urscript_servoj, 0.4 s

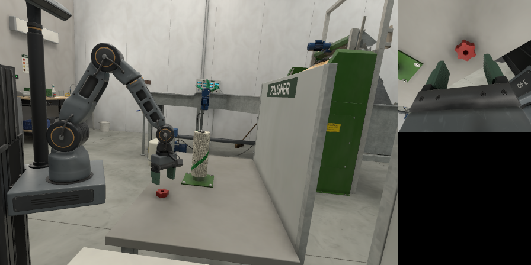R joints 17 20 127 0 33 -134, 398 -101 836, 0 0 -100, -89 -45 -1, 72. Torso joints 439. Base. Camera 142 -941 1184, 43 89 -17, 90 -42 7
servoj([0.2921, 0.3403, 2.2242, 0.0074, 0.5736, -2.3341])
rq_move(60)
set_torso([0.439])
set_base([0.000, 0.000, 0.0000])

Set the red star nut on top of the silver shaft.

servoj([0.2945, 0.4125, 2.2318, 0.0074, 0.4934, -2.3367])
